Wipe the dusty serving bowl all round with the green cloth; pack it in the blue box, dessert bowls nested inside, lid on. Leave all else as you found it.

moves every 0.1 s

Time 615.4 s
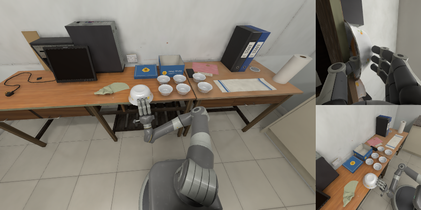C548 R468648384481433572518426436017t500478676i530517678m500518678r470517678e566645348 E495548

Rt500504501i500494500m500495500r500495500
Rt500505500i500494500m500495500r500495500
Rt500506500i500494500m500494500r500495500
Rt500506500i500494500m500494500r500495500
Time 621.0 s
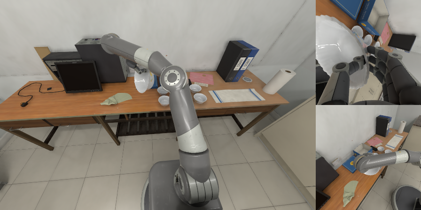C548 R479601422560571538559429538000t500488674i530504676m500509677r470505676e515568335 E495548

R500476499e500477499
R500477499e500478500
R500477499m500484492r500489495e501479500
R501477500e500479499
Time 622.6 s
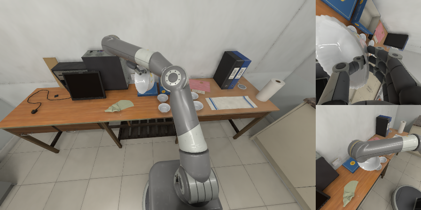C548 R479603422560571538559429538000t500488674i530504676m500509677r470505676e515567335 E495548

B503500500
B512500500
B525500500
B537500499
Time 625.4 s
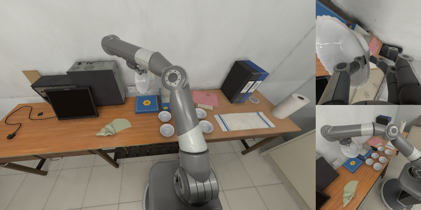C548 R479603422560571538559429538000t500490674i530551686m500511677r470551685e515567335 E495548

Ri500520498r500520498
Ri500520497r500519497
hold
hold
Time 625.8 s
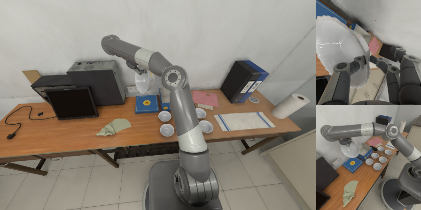C548 R479603422560571538559429538000t500490674i530572683m500511677r470572682e515567335 E495548

R500498499
hold
hold
R510504500500505504500
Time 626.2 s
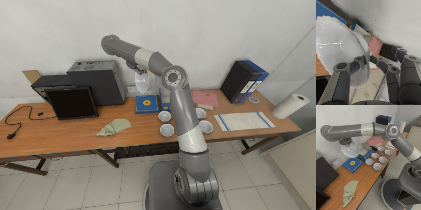C548 R480603421559571537560430538000t500490674i530573682m500511677r470573682e516567335 E495548

R522511501500510508500
R533516504500515511500
R539520505501518513500
R540522504501520514500e532501504
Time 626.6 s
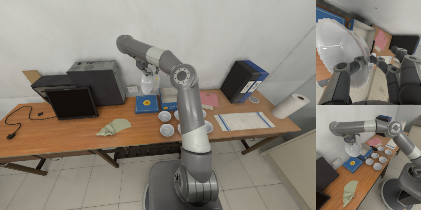C548 R492610423555579526576439523000t500490674i530573682m500512677r470573682e525566336 E495548

R541522504500520514500
R541522504500519514500
R541522504501520514500
R542522504501520515500
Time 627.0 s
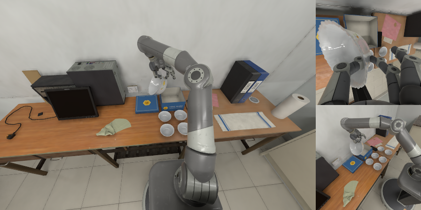C548 R510621424543589512590457496000t500490674i530573682m500512677r470573682e539567337 E495548

R542522504501520515500e539507500
R542522504501519515500
R542522504501519514500
R542522503501520514500
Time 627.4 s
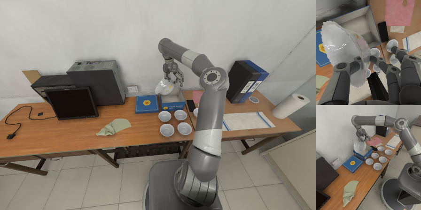C548 R531634426523597502591479464000t500490674i530573682m500512677r470573682e556570336 E495548

R541522503501519515500e539512496
R539520503501518514500e541519496
R536519503501517512500e538520495
R527514502501513510500e530518496
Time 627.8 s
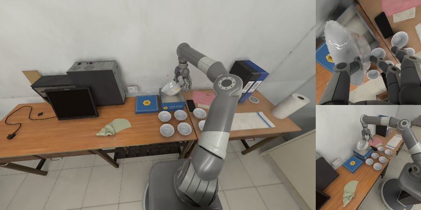C548 R547644428505600499580496440000t500490674i530573682m500512677r470573682e573578334 E495548

R517508501501508507500e523515496
R508503500501504504500e513509498
R502500500
hold
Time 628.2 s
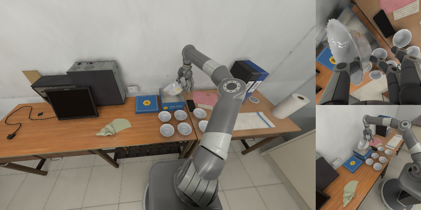C548 R550646428500600499577500436000t500489674i530573682m500512677r470573682e579582334 E495548

hold
Ri500513496r500514497
R500497500501500501500i500519494r500519494
Ri500519493r500519493
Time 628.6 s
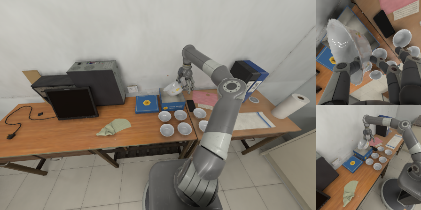C548 R550646428500600500577500436000t500489674i530587678m500512677r470587678e579582334 E495548

Ri500518492r500518492
Ri500518491r500518491
Ri500518490r500518490
Ri500517490r500515491
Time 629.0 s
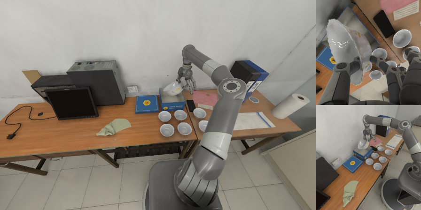C548 R550646428500600500577500436000t500489674i530606669m500512677r470606669e579582334 E495548

Ri500513491r500511493
Ri500510493r500507495
hold
hold
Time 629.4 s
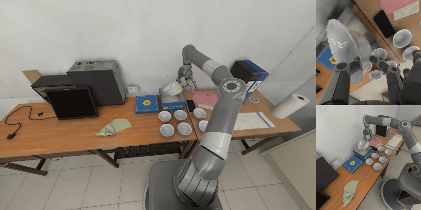C548 R550646428500600500577500436000t500489674i530620660m500512677r470617662e579582334 E495548

R500512501
R500527502
R501538502
R500541500
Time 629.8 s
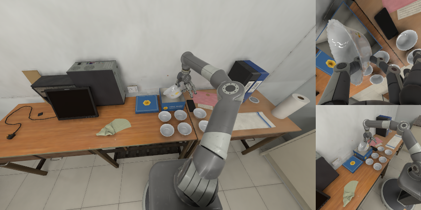C548 R550659429500600499577500436000t500489674i530621660m500512677r470617661e580586335 E495548

R500542499e511520503
R500542500e509522505
R500540500e509521503
R500536499e506517504
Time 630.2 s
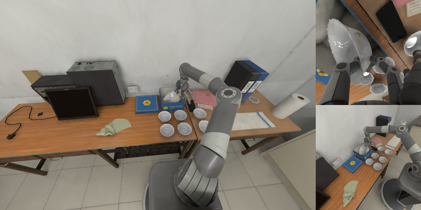C548 R550678429500600499577500436000t500489674i530621660m500512677r470617661e584596337 E495548

R500532499e504515504
R499528500501500500500e502516505
R497526501499500498500e495515508
R497526502498500497500e489514512
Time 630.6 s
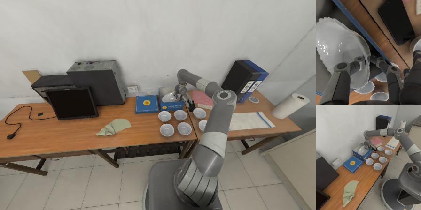C548 R550689429502600498577498436000t500491674i530621660m500512677r470617661e583603340 E495548

R497526502497500496500e486515513
R497524502497500496500
R497522502498500496500
R497518502498500497500
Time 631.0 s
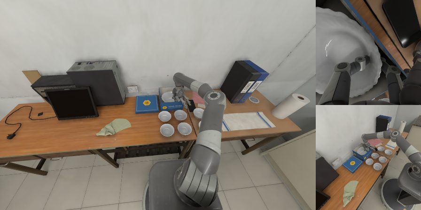C548 R548700431509599492577489437000t500494672i530621660m500514678r470617661e576609345 E495548

R499511500
R501506499500500499500
hold
hold
R503503499t500496500i500504497m500502499r500502500
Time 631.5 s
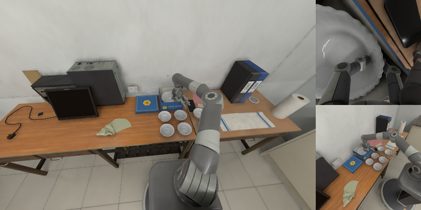C548 R547702431510599492576487437000t500495671i530621660m500514679r470617661e574610346 E495548

Rt500483502m500508499
Rt500486500i500504497r500503499
Rt500486498i500502498m500508498r500506495
R500500499499500499500t500481502m500509501r500506495
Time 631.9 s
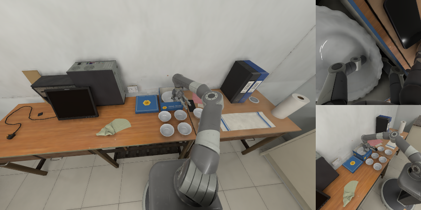C548 R548703431510599492576487437015t500483672i530626656m500521677r470621660e574610346 E495548

Rt500476503m500509501
Rt500482504m500511503
hold
R501500500m500504502
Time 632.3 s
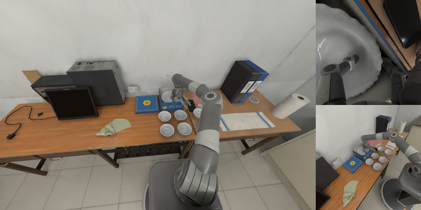C548 R548703431511599491576486437045t500461674i530626655m500530679r470626655e573611347 E495548

Rm500499501
Rm500493500
Rm500489498
Rm500489497
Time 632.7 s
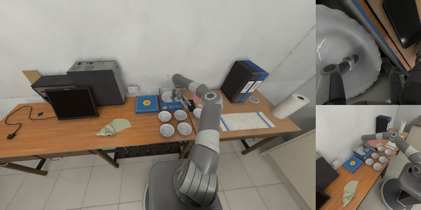C548 R548703431511599491576486437041t500460675i530626655m500524679r470626655e573611347 E495548

Rm500498498
R499500500m500503500
R499500501m500505501
R499500501m500504501
Rm500502500
